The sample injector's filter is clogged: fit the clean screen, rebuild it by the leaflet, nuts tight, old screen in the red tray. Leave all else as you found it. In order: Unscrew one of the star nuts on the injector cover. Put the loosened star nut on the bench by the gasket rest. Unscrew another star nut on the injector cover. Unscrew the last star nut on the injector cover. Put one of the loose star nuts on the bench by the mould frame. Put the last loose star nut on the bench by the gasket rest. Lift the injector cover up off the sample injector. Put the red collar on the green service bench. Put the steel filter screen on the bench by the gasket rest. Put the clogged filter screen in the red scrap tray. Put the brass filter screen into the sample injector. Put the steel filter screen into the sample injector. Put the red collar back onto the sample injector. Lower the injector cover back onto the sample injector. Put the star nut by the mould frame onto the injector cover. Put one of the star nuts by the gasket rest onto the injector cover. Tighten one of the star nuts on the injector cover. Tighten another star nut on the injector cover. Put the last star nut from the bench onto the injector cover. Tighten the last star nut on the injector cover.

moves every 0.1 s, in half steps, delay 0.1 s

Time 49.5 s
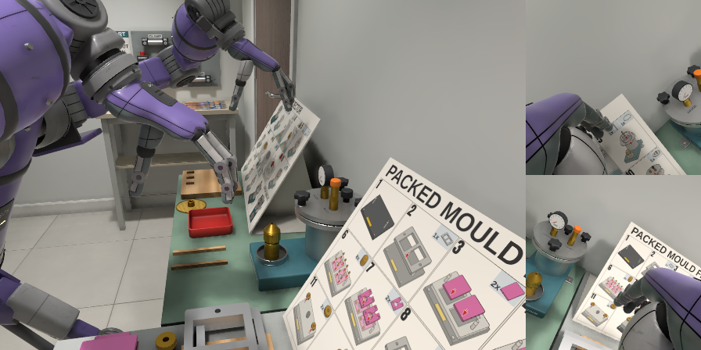C522 R474546352500600500600500502096t515488623i521606624m504606625r487607622e428524284 L498535438500600500400500498096t515512623i521394624m504394625r487393622e440520498

hold
R500496500 L500496500
R500486500e508502504 L500486500e507504495
R500474500e511496507 L498474501e512502491
R500464500e511488507 L500462500e513492489
R500454500e509476507 L499452498e510478488
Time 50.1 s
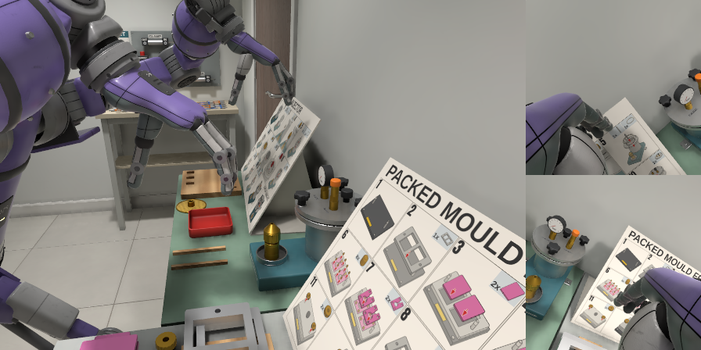C522 R474542352500600500600500502096t515488623i521606624m504606625r487607622e429524284 L497531438500600500400500498096t515512623i521394624m504394625r487393622e442520497

R498444501499500498500e510468509 L500444500e508470486
R498446501e505466507 L500448500499500498500e507470489
R500454500e502466506 L500456500e504470492
R500454500e502464506 L498454501e503466490
R500458500e500464504 L498456501502500499500e502464493
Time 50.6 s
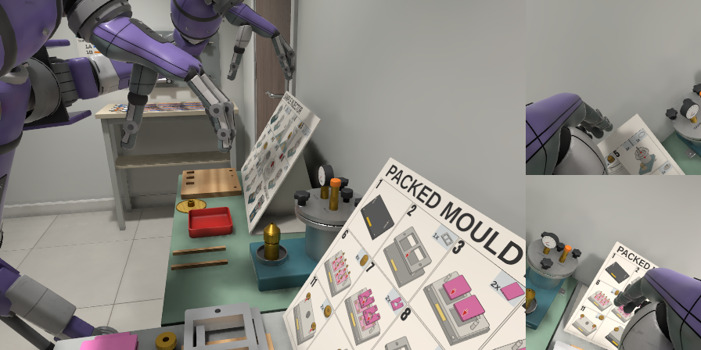C522 R474529352501600500600499502096t515488623i521606624m504606625r487607622e431516286 L497518438501600499400501498096t515512623i521394624m504394625r487393622e443513494

R500456500e499462503 L499454498e501462491
R500458500e499466503 L500458500e499466492
R500462500e499470503 L500462500e498472494
R498462501e497468503 L500460500e498468494
R498458501e494462502 L499456498e495464493
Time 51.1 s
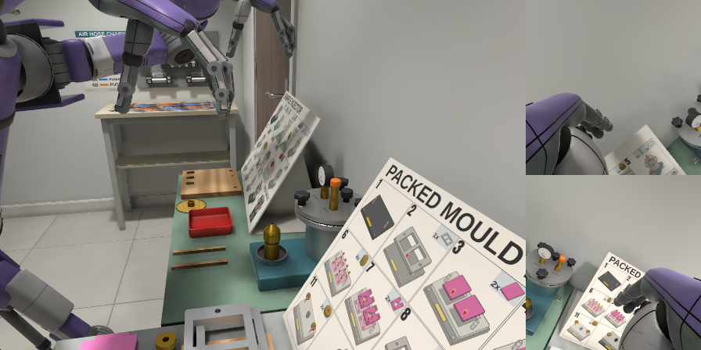C522 R474518352501600500600499502096t515488623i521606624m504606625r487607622e431507287 L497507438501600500400501498096t515512623i521394624m504394625r487393622e443504492

R500454500e492458503 L500456500e495462493
R500450500e491454503 L498452501e493458492
R500454500e490456502 L498454501e493460492
R500456500e488458502 L500456500e492462490
R500462500e486460503 L502464499e490466491
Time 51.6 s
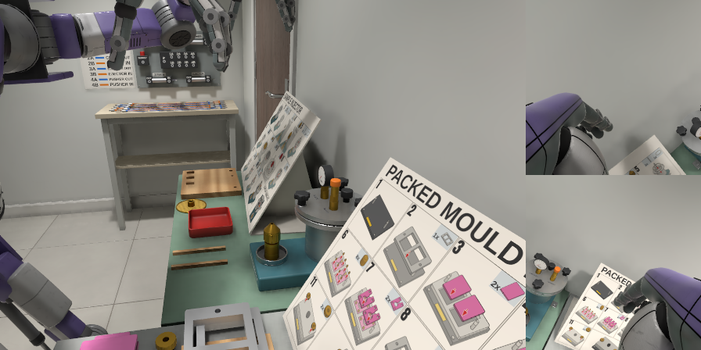C522 R473506352501600500600499502096t515488623i521606624m504606625r487607622e429495288 L497495438501600500400501498096t515512623i521394624m504394625r487393622e442494490

R502470499e483462500 L502470499e486468490
R503486501e485476501 L504486500e490484491
R503498501501500502500e494492502 L504500500499500503500e498502490
Re501504502 Le504510492
R502500499
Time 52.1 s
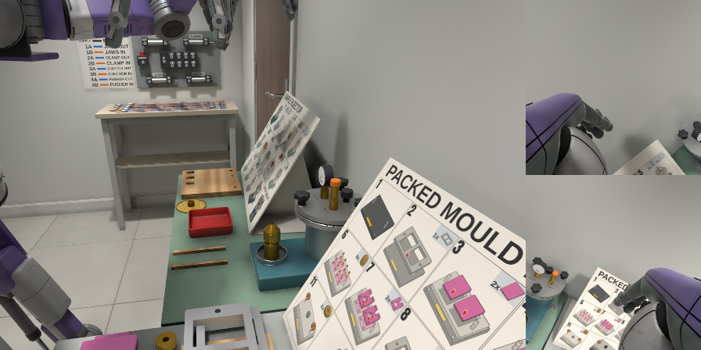C522 R474502353500600500600500502096t515488623i521606624m504606625r487607622e426488289 L498491438499600500400499498096t515512623i521394624m504394625r487393622e440488487

hold
hold
L500498500
Li499500500m500504500
Li498500500m500524497r500516501
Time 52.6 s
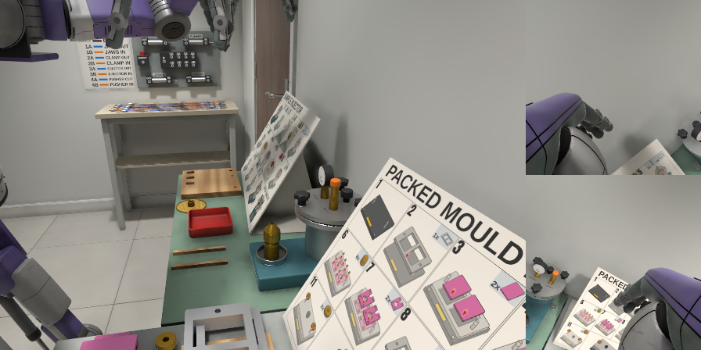C522 R474501352500600500600500502096t515488623i521606624m504606625r487607622e426489289 L498491438500600500400500498096t515512623i521394624m504394625r487393622e440489487

Li496500500m501550480r500543492
Li495500500m502554456r502562465
Lm502533457r503547448
Lm501512475
Lm500503493
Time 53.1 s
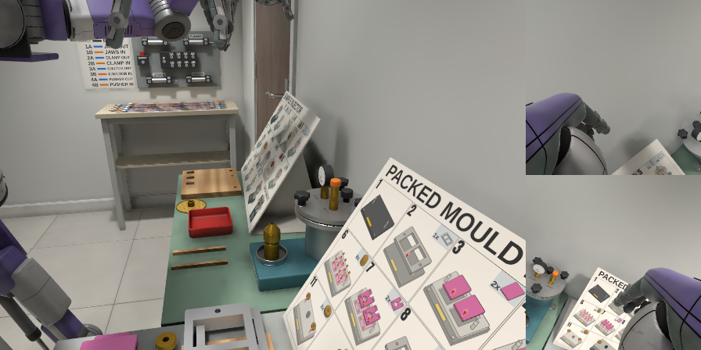C522 R474501352500600500600500502096t515488623i521606624m504606625r487607622e426488289 L498491438500600500400500498072t515512623i515396624m506455581r490460579e440489487

Lm500501495r500501494
Lr500499496
Ri499500500m500496500
Ri497500500m500476497r500484501 Lr500499498
Ri496500500m501450480r500456492
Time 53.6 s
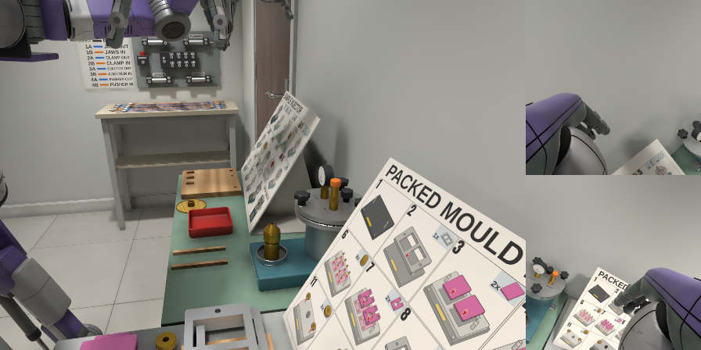C522 R474501352500600500600500502096t515488623i521606624m504603625r487606622e426488289 L498491438500600500400500498071t515512623i515396624m506456575r490460567e440489487

Ri495500500m502446456r502438465
Rm502467457r503453448
Rm501488475r502480458
hold
Rm500499495r500501492
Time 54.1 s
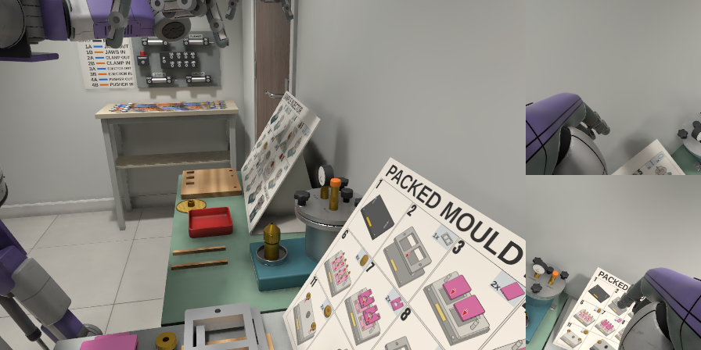C522 R474501352500600500600500502072t515488623i515605624m506544579r490540571e426488289 L498491438500600500400500498071t515512623i515396624m506456575r490460566e440489487

hold
hold
Rt500503501i500492502 L485522510502514499500t500497501i500503501e478508534
Rt500508502i500486502 L467550521502530499500t500492501i500508501e456524561
Rt500511501i500484501 L454572532500536500500t500489501i500512501e440546573
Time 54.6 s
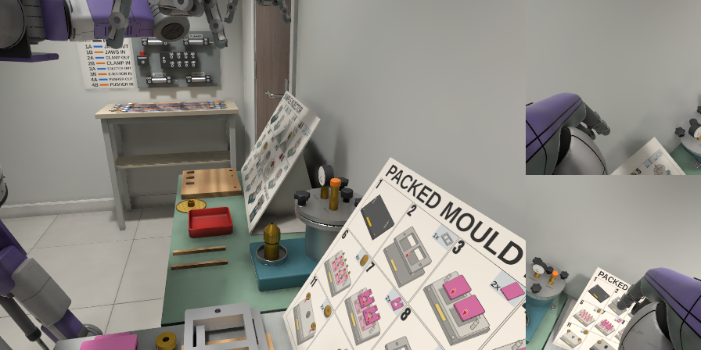C522 R474501352500600500600500502068t515489623i515601625m506544575r490540566e426489289 L496494439500600501400500505068t515511623i515398625m506456575r490460566e439490489

Rt500512501i500488500 L447582537498538501500t500488501i500509500
Rt500510500i500490500 L444592540498536501500t500488500i500505499
Rt500510500i500488500 L444590538500536500500t500489500i500506499
Rt500510500i500489500 L444588538501534502500t500489500i500509500
Rt500509500i500494500 L444590538501534502500t500489500i500510500
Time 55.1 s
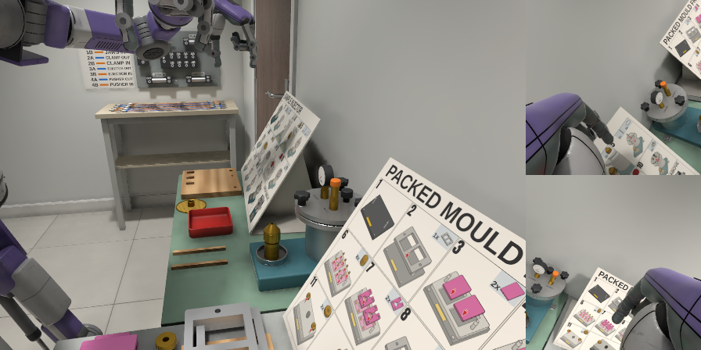C522 R474501352500600500600500502040t515507625i515579626m506544575r490540566e426489289 L482516449501600500407501537042t515492625i515413626m506456574r490460566e420502508

Rt500509500i500495500 L444590538498536501500t500490500i500511500
Rt500509500i500496500 L446588537498536501500t500491500i500510500
Rt500498500i500498500 L450578533500536500500t501490498i501512498m500500499r500500499
Rt500511498i501486497m500500498r500500499 L461562527500534500500t500502500i500502500m500501500r499500500
Rt500503500i500499500m500499500r500499500 L478534517500522500500t499500500i499500500m500500501r500500501
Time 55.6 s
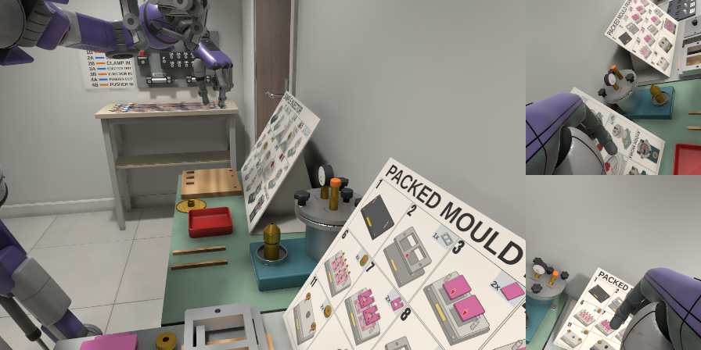C522 R474501353500600500600500502027t515516625i515572626m506544574r490540566e426489289 L468537458501600500423500564018t516477624i516430625m506456574r490460566e395504519

Rt500502500i500501500m500500501 Lt500488498i501514497m500500499r500500499
Rt500499500i499506501m500500501r500500501 L500502500t500499500i499500500m500499500r501500500
Rt500501500 Lt500502500
Lm500500501r500500501
R499502503501500502500 Li500497500
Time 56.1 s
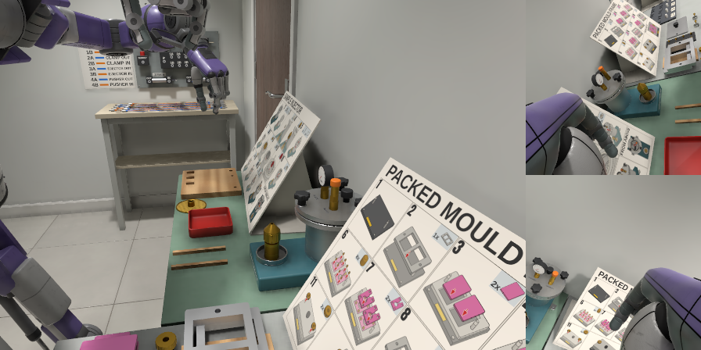C522 R474501352500600500600500502021t515521624i515571625m506543574r490540566e426488289 L467540460501600500428500569019t515477624i515430625m506456574r491460566e391502521

R496510508504500505500
R491520516507498508500e499504498
R486530526513496512500e497504497
R481536535518494519500e496506495
R474544544524494525500e494508496
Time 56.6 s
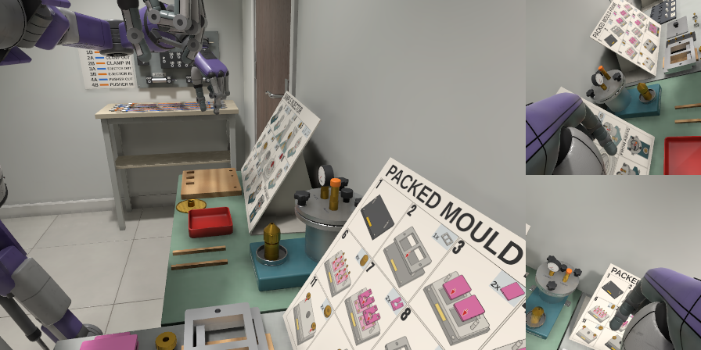C522 R472506357493599507600507504020t515522625i515571625m506543574r490540566e426489289 L467540460501600500428500569021t515478624i515429625m506456575r490460566e391502521

R466552551528496530500e493512494
R456556559535500538500e491514493
R446556563538502546500e491516493
R440548567543508552500e490516491
R436540569548514559500e488518492
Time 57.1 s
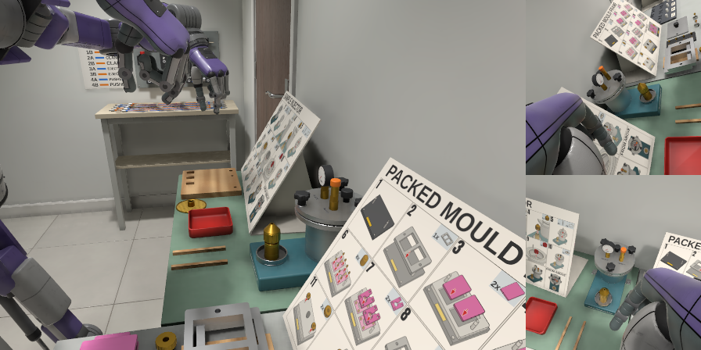C522 R459519373462586535592537512020t515522625i515571625m506543574r490540566e425492288 L467540460501600500428500569021t515478624i515429625m506456575r490460566e391502521

R435528571550522567500e488520492
R440512569552530572500e482518487
R454500566552538577500e483518489
R475486560551548581500e483516489
R499476554549556586500e486514490
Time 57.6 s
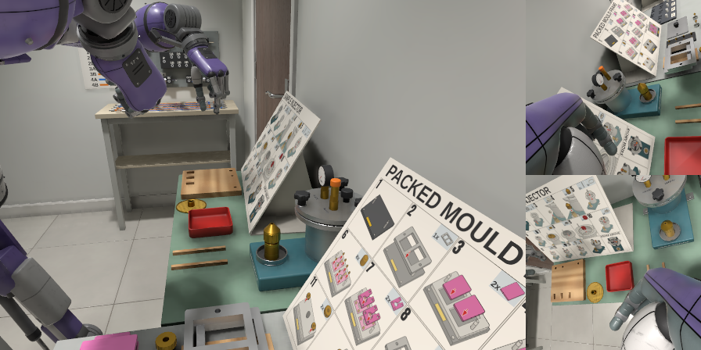C522 R444521393440526576559578519020t515522625i515571625m506543574r490540566e421497286 L467540460501600500428500569021t515478624i515429625m506456575r490460566e391502521

R526468542545564588500e486512490
R550460533545570592500e486506492
R573460518543572593500e489504493
R591460503544574597500e494500496
R600464488548576600500
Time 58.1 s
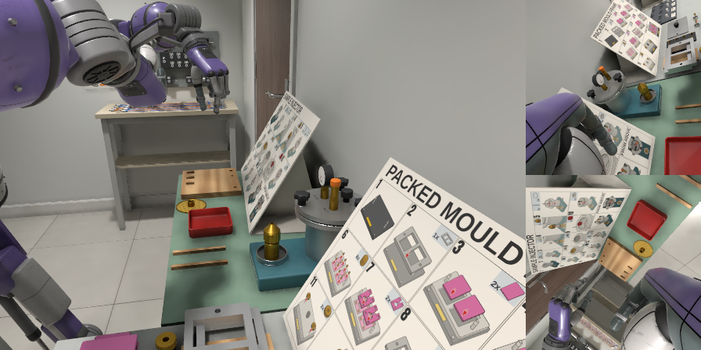C522 R458509402501462593503593538020t515522625i515571625m506543574r490540566e418499284 L467540460501600500428500569021t515478624i515429625m506456575r490460566e391502521

R604466476552576605500
R598474466557570607500
R588488461560566606500e509498507
R576504457565562606500e512496510
R559516457567560601500e514494510
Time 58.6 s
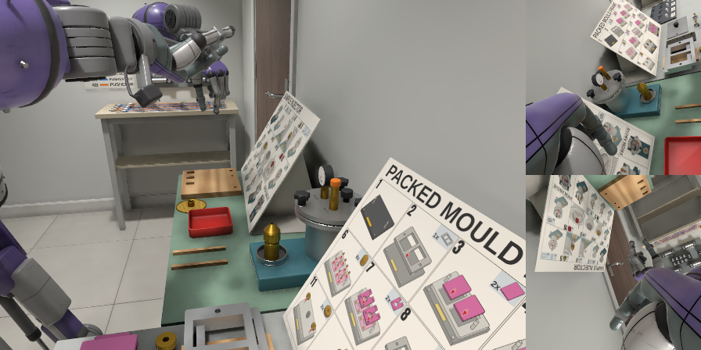C522 R486503392586471543472544585020t515522625i515571625m506543574r490540566e420498284 L467540460501600500428500569021t515478624i515429625m506456575r490460566e391502521

R542530459568558598500e517496511
R528536462570558596500e517496511
R515540465567556588500e515496512
R503546467565560583500e518496513
R492548467560560576500e516494513
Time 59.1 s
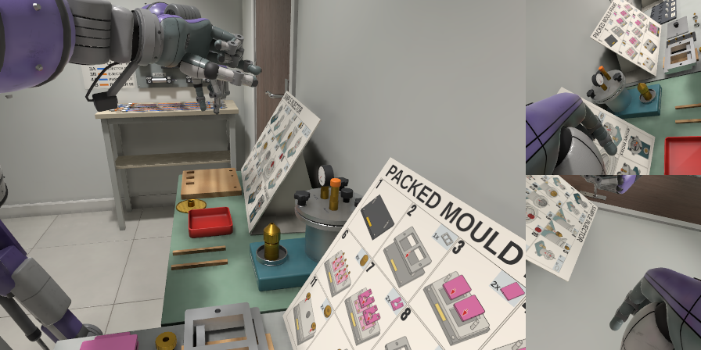C522 R495515380590543497516474595020t515522625i515571625m506543574r490540566e423497287 L467540460501600500428500569021t515478624i515429625m506456575r490460566e391502521

R483546470555560569500e515496512
R474544471551562564500e515494512
R469542473547562557500e514496514
R467536474540560549500e513494512
R465532475533560543500e513494512
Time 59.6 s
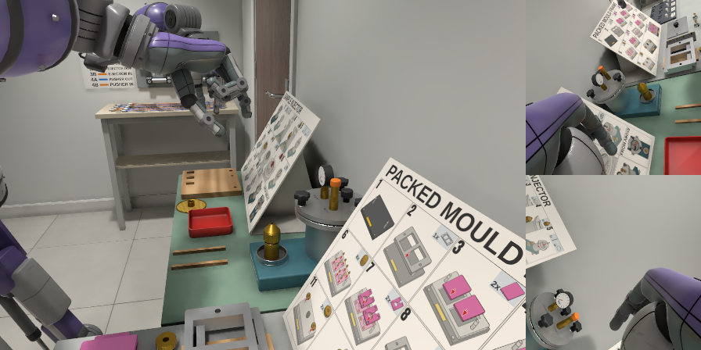C522 R487529372546588491578464551020t515522625i515571625m506543574r490540566e427496290 L467540460501600500428500569021t515478624i515429625m506456575r490460566e391502521

R463530475525558540500e515496512
R463522475521556535500e513494512
R464520477517550528500e512496510
R466514478513544523500e509496507
R469512480510540520500e507498508
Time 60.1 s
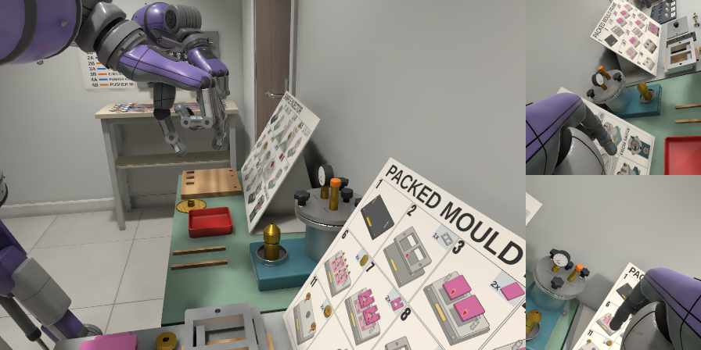C522 R476536366514599497599486500020t515522625i515571625m506543574r490540566e430495292 L467540460501600500428500569021t515478624i515429625m506456575r490460566e391502521

R474506482506536515500e507496508
R477506483504532511500e507496508
R482506485502526510500
R485502488501518508500
R491500493500512504500
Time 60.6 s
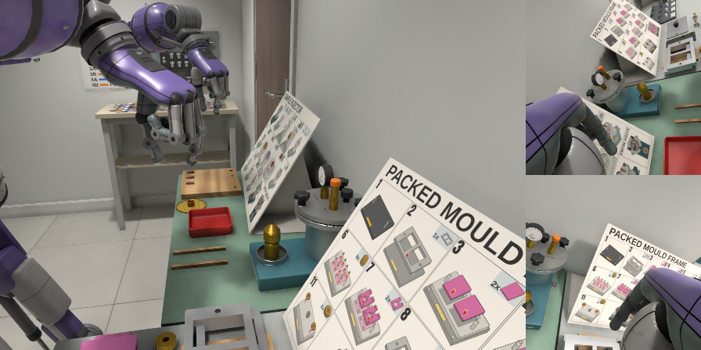C522 R469538361501600500596499472020t515522625i515571625m506543574r490540566e431494294 L467540460501600500428500569021t515478624i515429625m506456575r490460566e391502521

R494500496501508502500
hold
R500500500
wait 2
B501500500
B509503499
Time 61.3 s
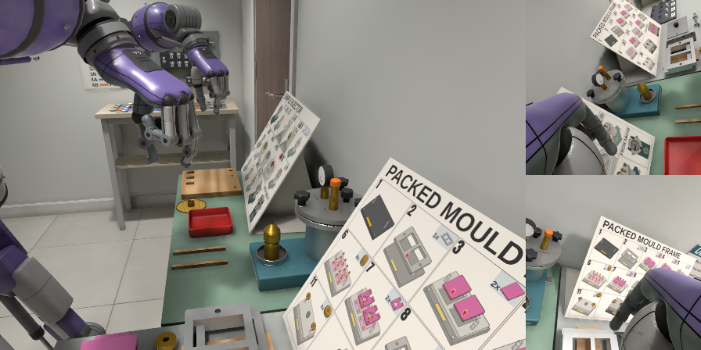C522 R468538361500600500594500467020t515522625i515571625m506543574r490540566e432494294 L467540460501600500428500569021t515478624i515429625m506456575r490460566e391502521

B523507498
B536511497
B539512498
B531510498
B516505499
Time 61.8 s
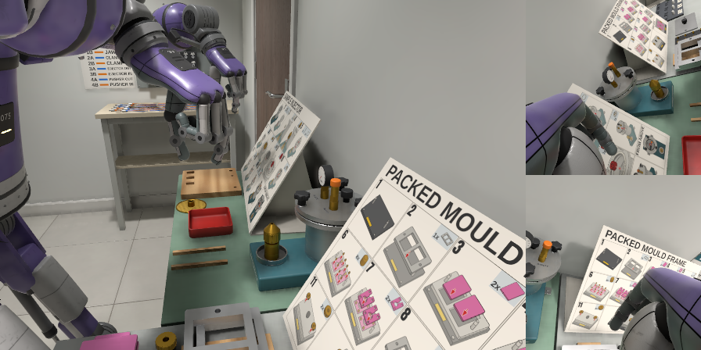C522 R481538364500600500594500467020t515522625i515571625m506543574r490540566e443494298 L480541463501600500428500569021t515478624i515429625m506456575r490460566e404502525

hold
hold
L496498500500500500500
hold
hold
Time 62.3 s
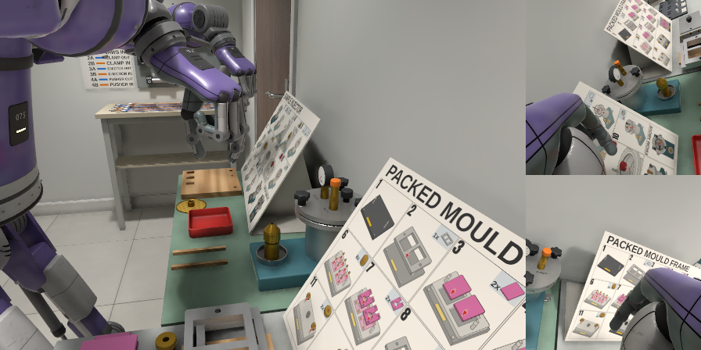C522 R484538365500600500594500466020t515522625i515571625m506543574r490540566e447494299 L483540464501600500428500570021t515478624i515429625m506456575r490460566e408502526

hold
hold
hold
L502500499
hold
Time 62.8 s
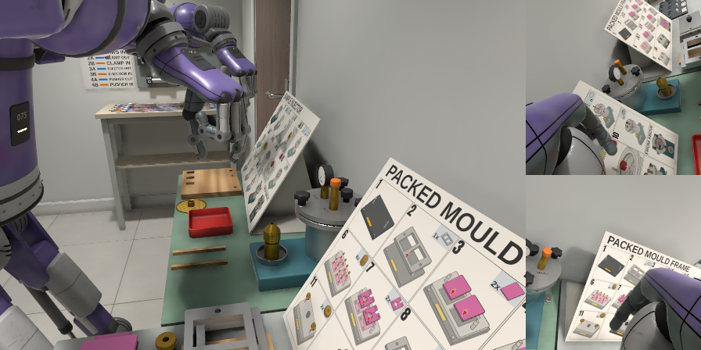C522 R484538365500600500594500466020t515522625i515571625m506543574r490540566e447494299 L483540464500600500428500570021t515478624i515429625m506456575r490460566e408502526

R504502505500508500500 L500500500
R512506510500524500500e528490530
R522510520500536500500e541476549
R529512528500538500500e546466560
R535514532500538500500e546464566
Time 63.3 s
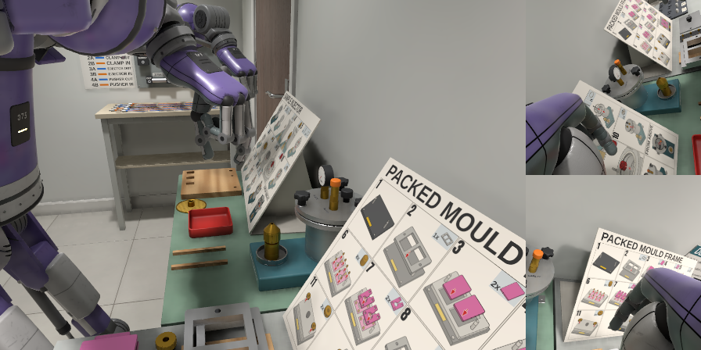C522 R487539367500600500588500453020t515522625i515571625m506543574r490540566e452492304 L483540464500600500428500570021t515478624i515429625m506456575r490460566e408502526

R538516535500540500500e543464571
R538514535500540500500e539466575
R540516539500540500500e536468579
R539518537500538500500e529470579
R542516538499538498500e525474580
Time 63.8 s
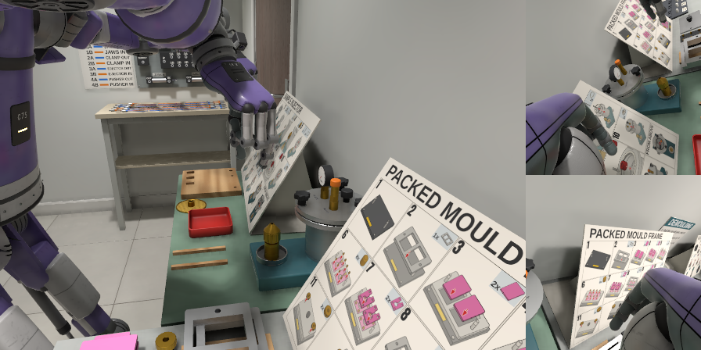C522 R496543376500600500566501425020t515522625i515571625m506543574r490540566e463484323 L483540464500600500428500570021t515478624i515429625m506456575r490460566e408502526

R544514537499538498500e522492582
R542518538500538500500
R542516538500538500500
R538520535500538500500
R538516535499538498500
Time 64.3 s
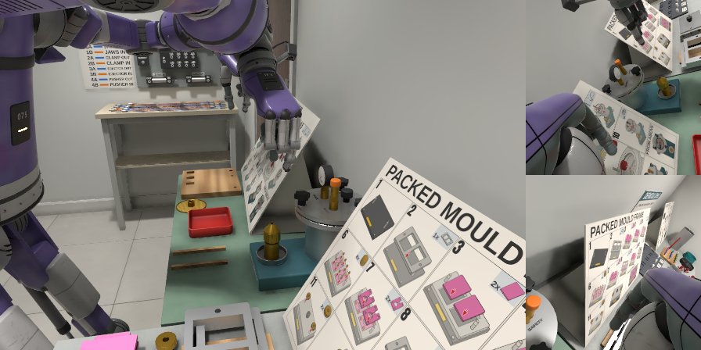C522 R507548386499600500536500407020t515522625i515571625m506543574r490540566e468483343 L483540464500600500428500570021t515478624i515429625m506456575r490460566e408502526

R536514534499538498500
R533514531501538497500
R527512522502538499500
R518508515500530500500
R507502506499516498500
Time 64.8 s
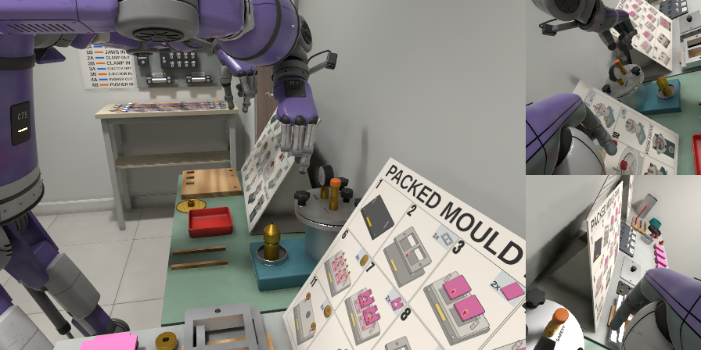C522 R516551394500600500502500400020t515522625i515571625m506543574r490540566e469491362 L483540464500600500428500570021t515478624i515429625m506456575r490460566e408502526

R501500502
hold
hold
R502522499
R502542499e499534503
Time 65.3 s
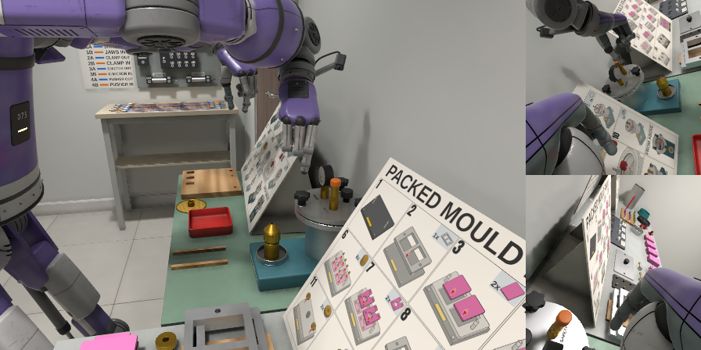C522 R517552394500600500495500400020t515522625i515571625m506543574r490540566e469492366 L483540464500600500428500570021t515478624i515429625m506456575r490460566e408502526

R500558500e498548505
R500560500
R500548500
R500534500
R500516500
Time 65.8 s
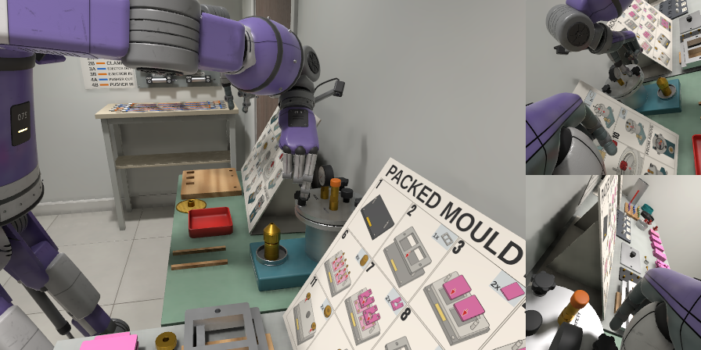C522 R517565394500600500495500400020t515522625i515571625m506543574r490540566e468501368 L483540464500600500428500570021t515478624i515429625m506456575r490460566e408502526

hold
hold
hold
R500500500501488502500t500506500i500495500
R500500500501478502500
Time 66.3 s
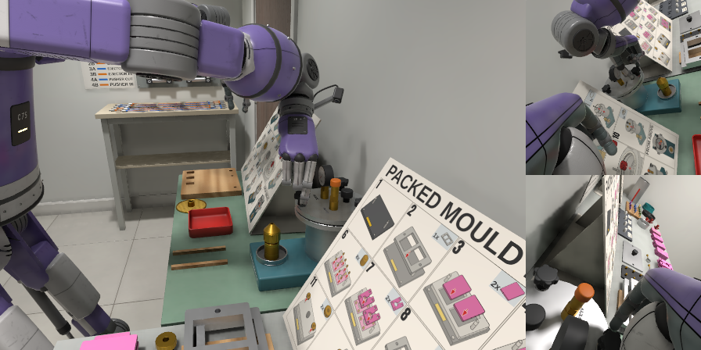C522 R517567394500600500496500400020t515522625i515571625m506543574r490540566e468502368 L483540464500600500428500570021t515478624i515429625m506456575r490460566e408502526

R500500500500484500500t500505500i500495500
R500500500500492500500t500505500i500495500
R500500500500484500500t500509498i501491498r500500499
R500500500500470500500t502524491i504476491m500500497r500500497
R500500500500462500500t504538482i507463481
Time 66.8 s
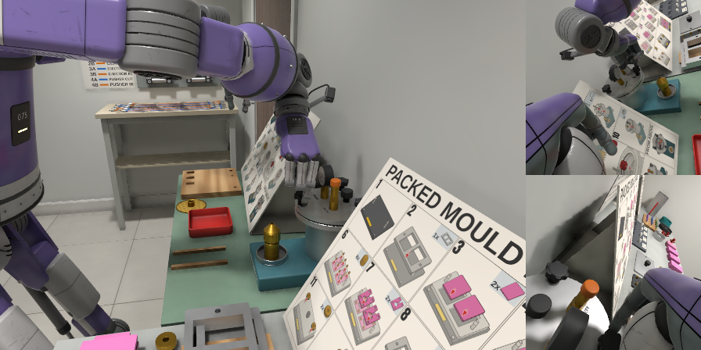C522 R517567394500600500513500401011t516529625i515567626m506543574r490540566e468501364 L483540464500600500428500570021t515478624i515429625m506456575r490460566e408502526

R497500499500462500500t503537482i506463481m500500497r500500497
R497500499500462500500t502537482i506464482m500500497r500500497
R499500498500462500500t502540478i507461478m500500497
R499500498500460500500t502542476i508458475m500500497r500500497
R499500498500460500500m500500497
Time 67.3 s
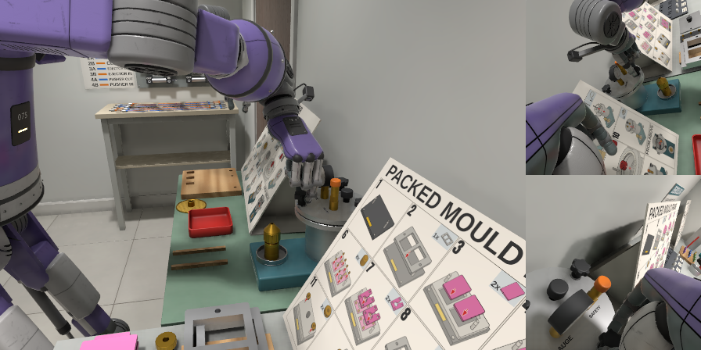C522 R517567395500600500546500411007t519531624i516564625m506544569r490540561e469499355 L483540464500600500428500570021t515478624i515429625m506456575r490460566e408502526

R501500497500462500500m500500497r500501497
R501500497500464500500
R500500496500476500500t501541477m500500497r500501498
hold
Rm500501498r500501498 L500500500
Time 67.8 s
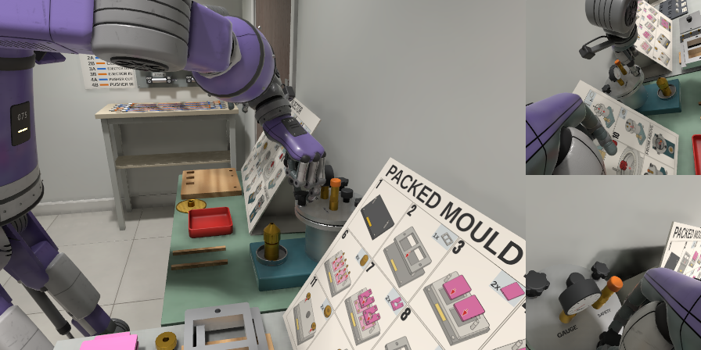C522 R517567395500600500569500428007t519532623i515565625m506544564r490541557e469497348 L483540464500600500428500570021t515478624i515429625m506456575r490460566e408502526

hold
Rt499532485i506466483
Rt499512496i502487496r500500501
Rt500499500i500501500m500499501r500499501
Ri499502500
Rt500500499i500502500
